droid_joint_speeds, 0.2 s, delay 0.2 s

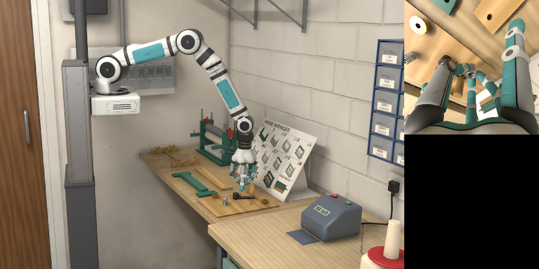R joints 24 64 86 0 30 -19, 578 -235 905, 0 0 -100, 100 -9 0, 14, tips 0 -16 146, 97 -32 142, 9 12 146, -9 12 146, -100 -32 140. Torso joints 906. Base. Camera -76 -2045 1598, 24 94 -25, 97 -25 1

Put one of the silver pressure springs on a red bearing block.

[0.00, -0.24, 0.15, 0.00, 0.09, 0.00, 1.00, 0.000, 0.000, 0.000, 0.000, 0.000, 0.000, 0.000, 0.000, 0.000, 0.000, 0.000, 0.000, 0.000, 0.000, 0.000, 0.000, 0.000, 0.000, 0.00]
